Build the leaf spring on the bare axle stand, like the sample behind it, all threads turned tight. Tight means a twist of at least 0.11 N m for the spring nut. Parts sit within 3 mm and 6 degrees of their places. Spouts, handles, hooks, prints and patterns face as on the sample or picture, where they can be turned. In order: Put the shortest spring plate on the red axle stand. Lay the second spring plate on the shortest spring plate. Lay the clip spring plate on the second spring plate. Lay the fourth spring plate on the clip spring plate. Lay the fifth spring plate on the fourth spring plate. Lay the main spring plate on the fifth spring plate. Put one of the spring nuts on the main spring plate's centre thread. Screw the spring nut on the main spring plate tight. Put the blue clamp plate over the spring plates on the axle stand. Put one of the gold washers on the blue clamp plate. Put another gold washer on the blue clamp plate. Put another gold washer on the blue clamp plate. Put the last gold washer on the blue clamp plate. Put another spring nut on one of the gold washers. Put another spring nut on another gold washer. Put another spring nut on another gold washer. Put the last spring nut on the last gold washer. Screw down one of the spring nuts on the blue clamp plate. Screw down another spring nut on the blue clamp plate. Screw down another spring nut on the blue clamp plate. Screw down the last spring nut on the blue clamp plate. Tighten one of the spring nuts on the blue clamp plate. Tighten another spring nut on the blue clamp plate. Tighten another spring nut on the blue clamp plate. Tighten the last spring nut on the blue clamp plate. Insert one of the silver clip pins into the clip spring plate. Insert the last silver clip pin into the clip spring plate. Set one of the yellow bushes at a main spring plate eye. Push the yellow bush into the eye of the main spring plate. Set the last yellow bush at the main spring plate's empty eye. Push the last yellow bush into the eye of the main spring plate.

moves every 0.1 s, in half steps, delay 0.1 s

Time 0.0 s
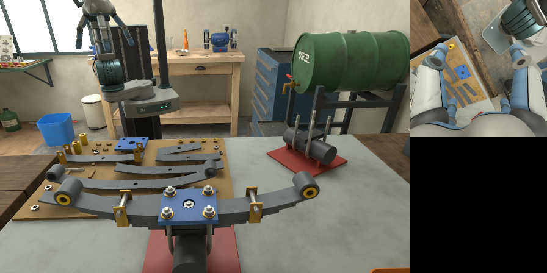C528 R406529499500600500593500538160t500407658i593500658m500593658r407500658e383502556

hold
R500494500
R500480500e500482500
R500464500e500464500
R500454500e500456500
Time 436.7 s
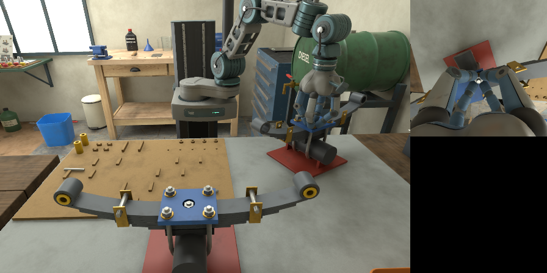C528 R581580426500600501422500563013t500484656i516500657m500516656r485500657e544503487

hold
hold
hold
Rt500504498i493500497m500493497r507500497
R500500500500496500500t500500499i501500500m500499500r500500499
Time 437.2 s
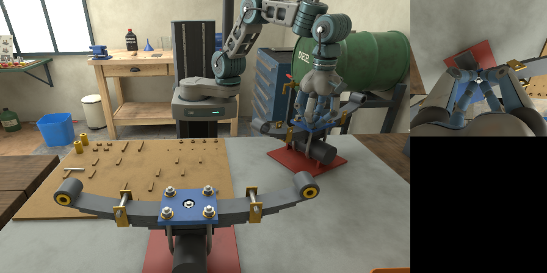C528 R581580426500600501423500564013t500484657i516500657m500516656r485500657e544503487

R500500500500492500500t500498500i502500500m500502500r498500500
R500500500500486500500t500496500i504500500m500504500r496500500
R500500500500470500500
R500500500500450500500
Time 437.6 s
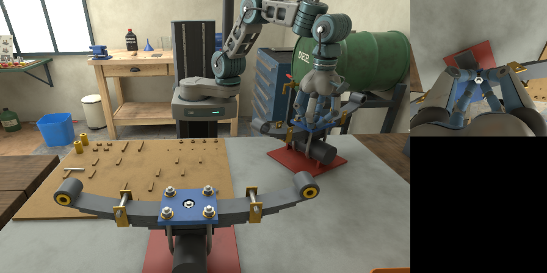C528 R581579426500600501418500557019t500481657i520500657m500519657r482500657e544503487

R500500500500424500500r498500500
R498500501500402500500t500499500m500501500r498500500
R498498501499394498500i501500500r498500500
R497498499499392498500m500501500
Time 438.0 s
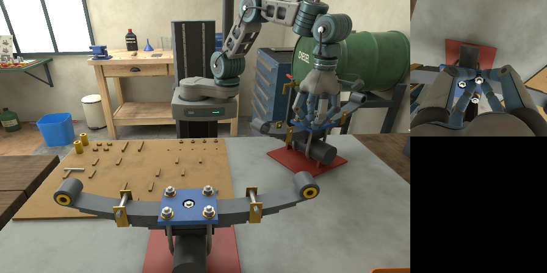C528 R581580427500600500400500500022t500479657i521500657m500521657r479500657e544502487

R499500498500392500500
R500500500500392500500
R500500500500392500500
R500498500500392500500
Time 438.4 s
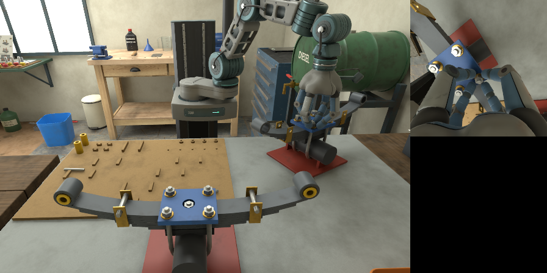C528 R581579426500600500430500428024t500478657i522500657m500521657r478500657e542501486

R500500500500392500500
R500500500500392500500
R498500501500392500500
R498500501500392500500
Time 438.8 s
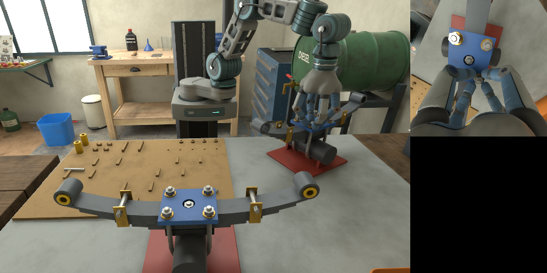C528 R581579426500600500503500400024t500478657i522500657m500521657r478500657e540500484

R499500498500392500500e496502493
R501498497500392500500
R501498502500392500500
R498500501500394500500
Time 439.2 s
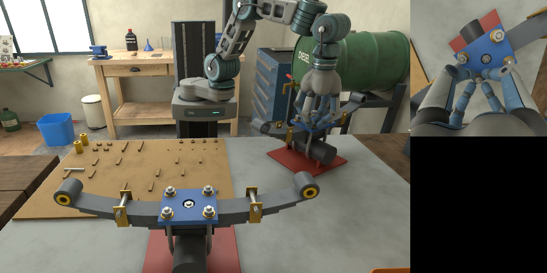C528 R581579426500600500574500433024t500478657i522500657m500521657r478500657e538500483

R500500500500394500500
R502500499500392500500
R500500500500392500500
R497498499500392500500
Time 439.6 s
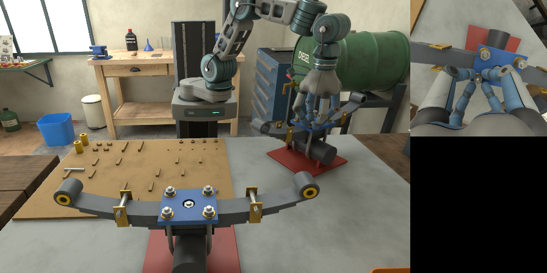C528 R581579426500600500600500506024t500478657i522500657m500521657r478500657e536499481

R498498501500392500500
R500500500500392500500
R500500500500392500500
R500500500500392500500
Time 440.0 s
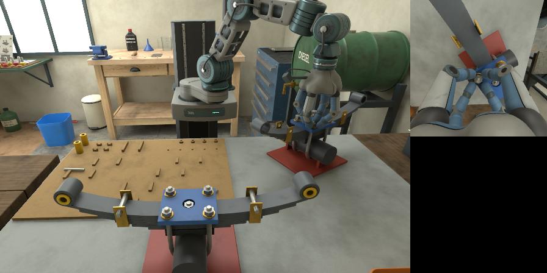C528 R581579426500600500565500576024t500478657i522500657m500521657r478500657e533500479

R500500500500392500500e495500496
R500500500500392500500
R500500500500392500500
R497500499499400498500
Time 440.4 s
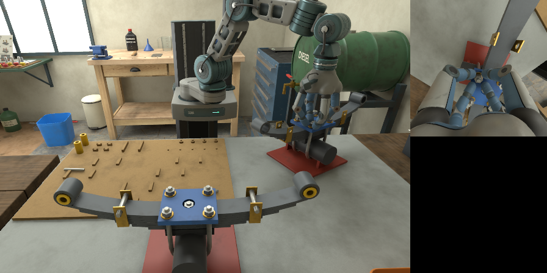C528 R581579427500600500490500600024t500478657i522500657m500521657r478500657e532500477

R497498499499438498500
R501498502500476500500
hold
R500500500
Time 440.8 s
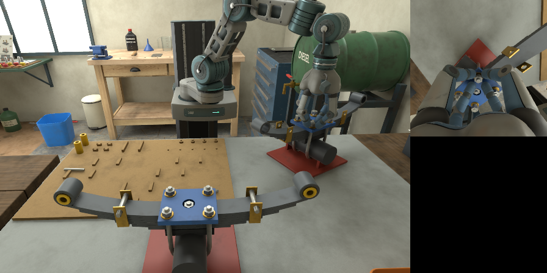C528 R581579427500600500453500588024t500478657i522500657m500521657r478500657e530500476

Rt500504500i496500500m500496500r505500500
R497500499500506500500
R500500500500512500500t500504500
R500500500500524500500t500504500i496500500m500496500r505500500
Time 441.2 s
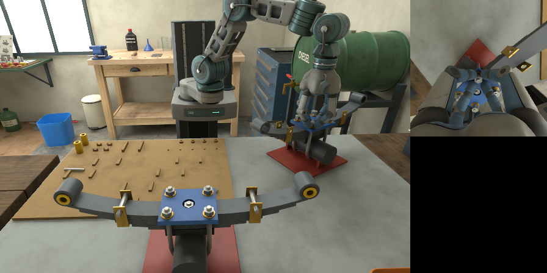C528 R581579426500600500457500590017t500482657i518500657m500518657r482500657e530500476

R500500500500542500500t500499500i496500500
R500500500500572500500t500501500i499500500m500499500r502500499
R500500500500596500500t500504498i494500497m500495497r507500496
R500502500500608500500t500509496i489500494m500489494r512500493
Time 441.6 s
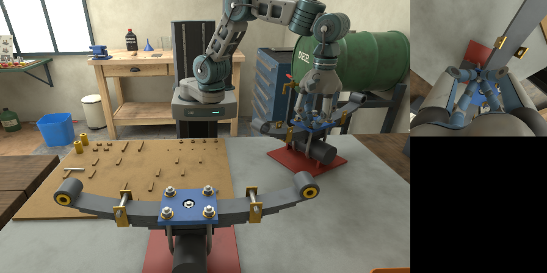C528 R581579426500600500505500600015t500482657i518500658m500517657r483500658e531500477

R500502500500610500500t500510495i485500492m500487493r515500492
R498500501500610500500
R498500501500610500500e515498512
R498500501500610500500i487500493
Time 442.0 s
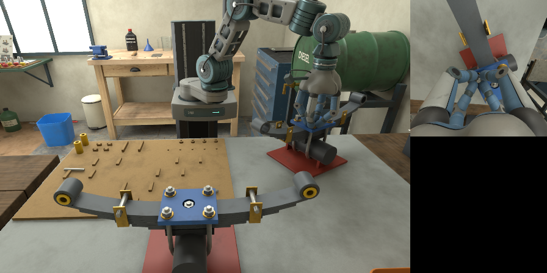C528 R581579426500600500569500572012t500484657i516500657m500515656r484500657e533499478

R498500501500610500500t500508496
R498500501502608499500
R501500502503610501500
R501500502501610502500
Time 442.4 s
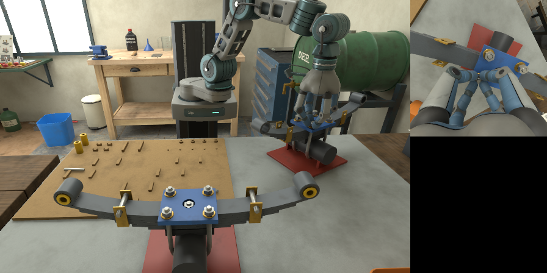C528 R581579426501600500600499499012t500484656i516500657m500515656r484500657e535499481

R499500503500608500500
R499500503500608500500
R499500503500610500500
R501500502500610500500
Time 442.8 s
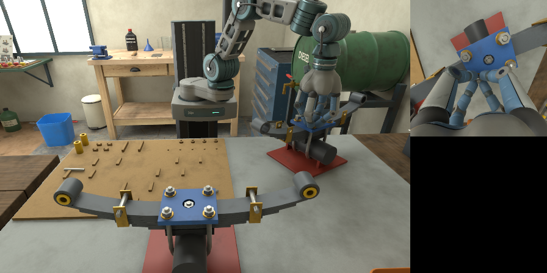C528 R581579426500600500568500427012t500484656i516500657m500515656r484500657e537499482

R501500502500610500500
R501500502502610499500e514506510
R501500502502608499500
R501500502500608500500
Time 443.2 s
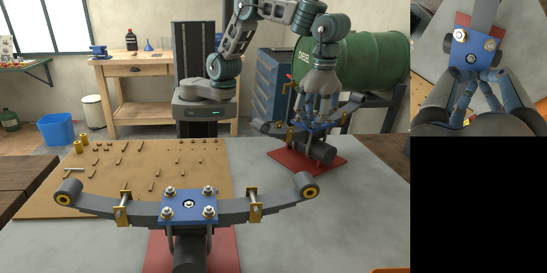C528 R581579426501600500493500400012t500484656i516500657m500515656r484500657e539500484

R501500502501610502500
R501500502500610500500
R501500502500608500500
R501500502500608500500
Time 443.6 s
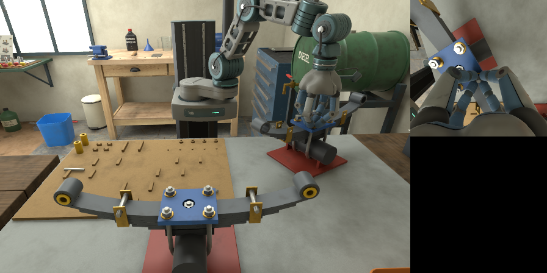C528 R581579426500600500423500436012t500484656i516500657m500515656r484500657e541501485

R501500502500610500500
R501500502500610500500
R501500502500610500500
R500500500500610500500
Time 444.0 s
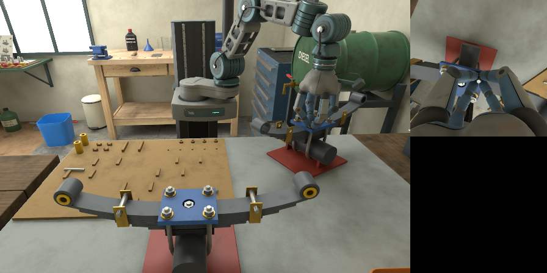C528 R581579426500600500401500512012t500484656i516500657m500515656r485500657e543502486

R500500500500602500500
R500500500500564500500
hold
R500500500500504500500
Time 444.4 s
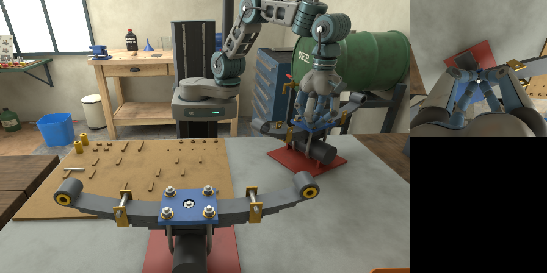C528 R581579426500600500424500566012t500484656i516500657m500515656r485500657e544502487

hold
hold
R500500500500498500500t500506497i490501495m500491495r511501494
R500500500500496500500t500502499i497500498m500497498r504500498
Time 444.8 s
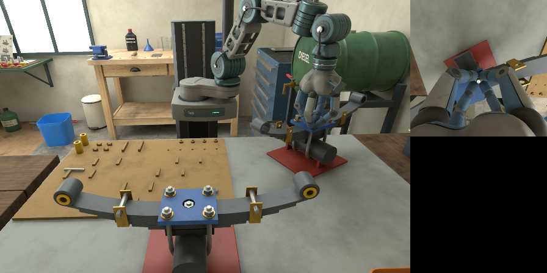C528 R581579426500600500425500566012t500484656i516500657m500515656r485500657e544502487

R500500500500492500500t500499500i501500500m500501500r499500500
R500500500500486500500t500497500i503500500m500503500r497500500
R500500500500470500500t500497500i503500500m500503500r497500500
R500500500500450500500
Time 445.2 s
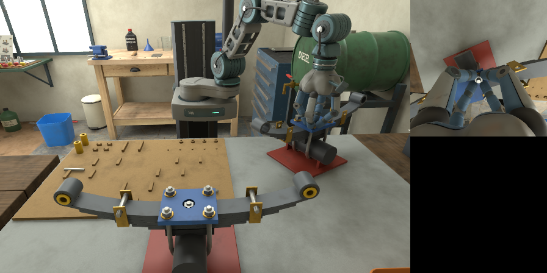C528 R581579426500600500419500559017t500482657i519500657m500518656r482500657e543502487

R500500500500426500500i501500500e503500501
R500500500500408500500
R500500500500398500500m500501500r498500500
R499500498500396500500t500499500i501500500
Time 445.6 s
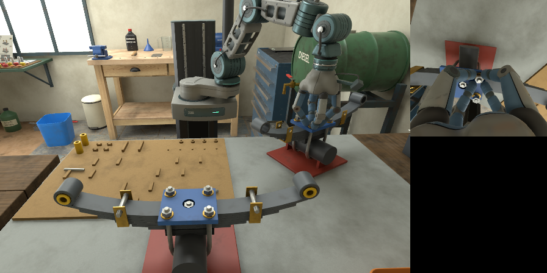C528 R581579427500600500400500505020t500480657i520500657m500519656r481500657e544502487

R497500499500396500500m500502500r498500500
R498498501500398500500m500502501
R500498500500398500500t500499501i501500501r499500500
R500500500500396500500
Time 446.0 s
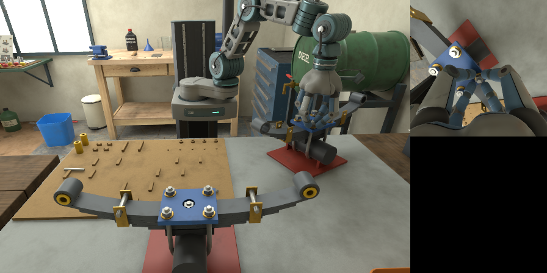C528 R581579427500600500425500434023t500479657i521500657m500521657r479500657e542501486

R500500500500396500500
R500500500502398499500
R500500500502398499500
R500500500500396500500
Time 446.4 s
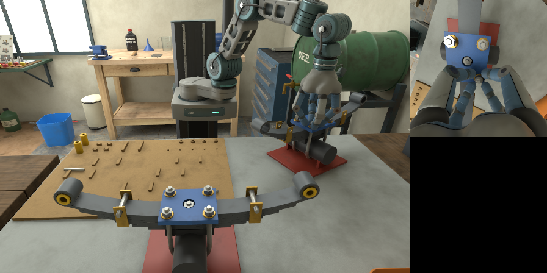C528 R581579426500600500491500400024t500478658i522500658m500522657r478500657e540500484

R500498500500396500500
R498498501500398500500e495500496
R497500499500398500500
R501500502500396500500
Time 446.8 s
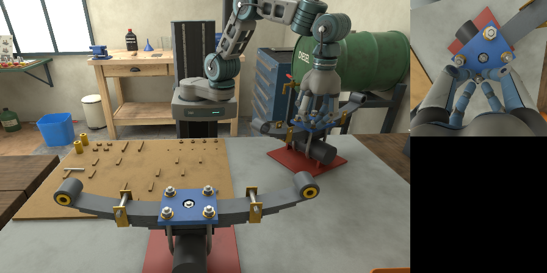C528 R581579426500600500563500422024t500478658i522500658m500522657r478500657e538500483

R500500500500396500500
R499500498500398500500
R500498500500398500500
R500498500500404500500
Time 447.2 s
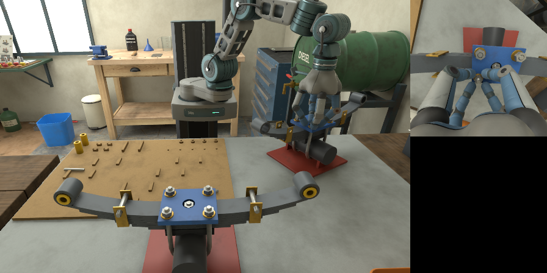C528 R581579426500600500599500488024t500478658i522500658m500522657r478500657e536499481

R500500500500440500500
R500500500500478500500
hold
hold
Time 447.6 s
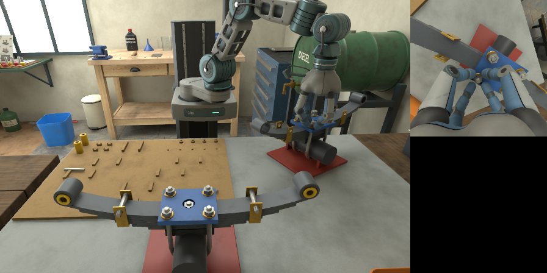C528 R581579426500600500597500525024t500478658i522500658m500522657r478500657e535499480

R500500500500504500500t500506500i494500500m500495500r505500500
R500500500500510500500
R500500500500526500500t500506500i494500500
R498500501500544500500t500501499i496500499m500495500
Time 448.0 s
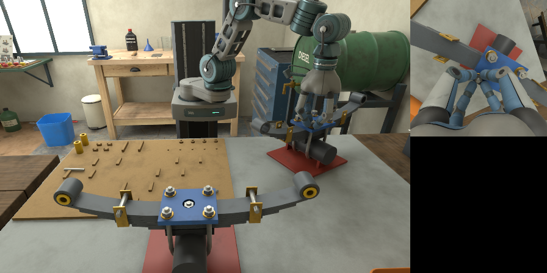C528 R581579426500600500598500519016t500483658i518500658m500518657r482500658e535499480

R500500500500570500500t500504498i494500497m500496498r505500498
R500500500500592500500t500508496i489500494m500491495r511500494
R500500500500602500500t500511495i484500491m500487492r516500491
R500500500500604500500t500510495i485500492e514502510
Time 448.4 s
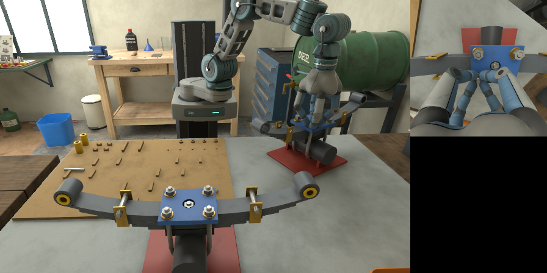C528 R581579426500600500593500464012t500485657i516500657m500516657r483500657e536499481

R500500500500606500500
R500500500500606500500m500489494r514500493
R500500500500604500500t500508496i487500493m500490495
R498500501500604500500t500504498i493500496m500496498r507500496
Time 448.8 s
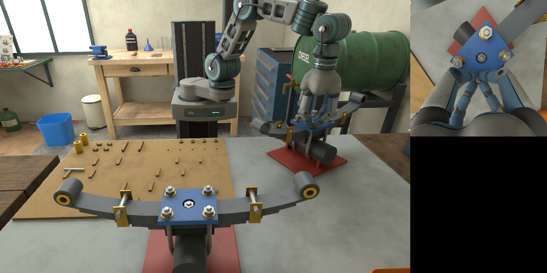C528 R581579426500600500541500409010t500485657i515500657m500515656r483500657e539500483

R498502501500604500500t500503499i494500497m500497499r506500497
R500502500500606500500
R499504498500606500500t500502499m500496498r503500499
R498506501500604500500
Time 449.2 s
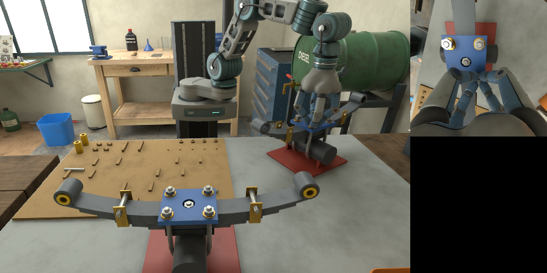C528 R581579426500600500465500406009t500487656i514500656m500515656r486500655e540500484

R498504501500604500500
R498504501502606499500
R498506501502606499500
R498506501501604502500e513508509
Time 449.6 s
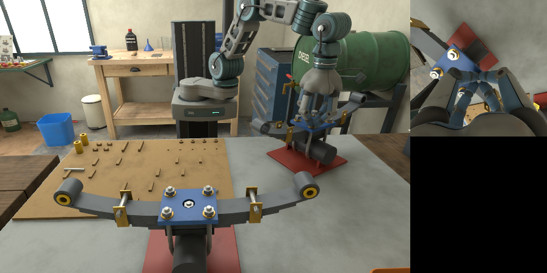C528 R581579426501600500409501458008t500487656i514500656m500514655r486500655e541501486

R498506501501604502500
R500506500501604502500
R498506501500604500500
R498506501500598500500
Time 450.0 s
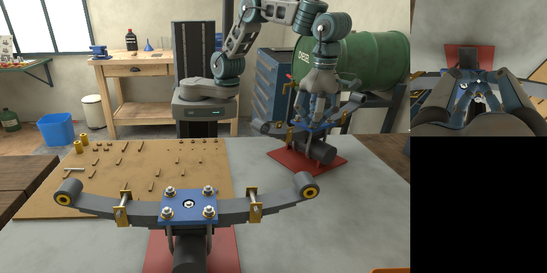C528 R581579426500600500406500533007t500487656i513500656m500513655r487500655e543502487

R501506502500562500500
R501506502501524502500t500502499i496500498m500497499r503500499
Rt500503499i495500498m500496498r504500498
Rt500504498i494500497m500494497r506500497
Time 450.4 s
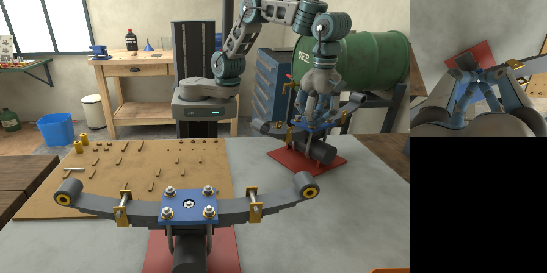C528 R581579426500600500425500566007t500487656i512500655m500513655r487500655e544503488

Rt500503499i495500498m500495498r504500498
Rt500501499i498500499m500499499r501500499
Rt500498500i501500500m500501500r498500500
Rt500496500i504500500m500504500r496500500
Rt500495500i505500500m500504500r495500500
hold
Rr498500500
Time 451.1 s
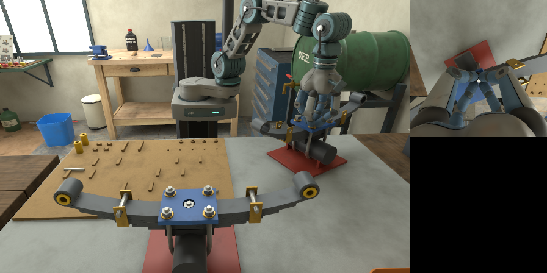C528 R581579426500600500425500566012t500484655i514500654m500515655r484500654e544503488

Rr500500501
R500500500i502500501
R500496500i502500501
R500490500r501500500
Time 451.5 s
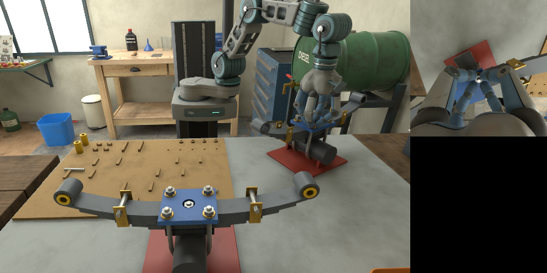C528 R581579427500600500425500566016t500482655i517500655m500517655r483500655e544503488

R500476500
R499468498t500498501i502500501m500502501r498500501
R497476499t500497501i502500501m500503502r497500501
Ri503500501m500504502r496500501
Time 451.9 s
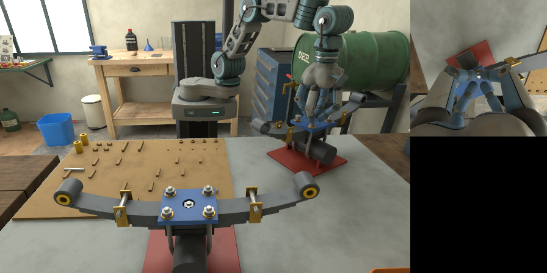C528 R581574426500600500425500566017t500481656i519500656m500518655r483500656e544502488

Rt500498501i502500501m500503502r496500501
Ri502500501
Rt500499501
Rr499500501
Rm500501500
hold
R500500500500498500500
R499500503500486500500
